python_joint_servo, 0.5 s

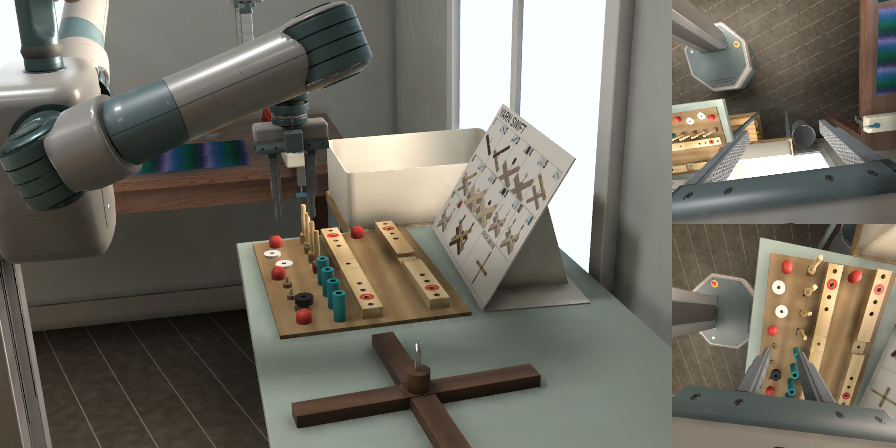R joints 112 14 -104 118 -74 74 8, 451 12 144, 0 -1 -100, 100 1 0, 47. L joints 2 118 13 103 121 -97 18, 424 542 344, 0 0 -100, 0 100 0, 128. Torso joints 624. Base. Camera 267 -1494 673, 16 93 -34, 98 -18 -4
right.servo_j([1.957, 0.248, -1.809, 2.054, -1.295, 1.293, 0.143])
right.gripper.move(0.047)
left.servo_j([0.030, 2.061, 0.231, 1.795, 2.109, -1.691, 0.310])
left.gripper.move(0.128)
torso.move(0.624)
base.move(0.000, 0.000, 0.000)

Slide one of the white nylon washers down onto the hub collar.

right.servo_j([1.836, 0.043, -1.876, 1.965, -1.430, 1.207, 0.277])
left.servo_j([0.029, 2.063, 0.233, 1.796, 2.112, -1.691, 0.311])
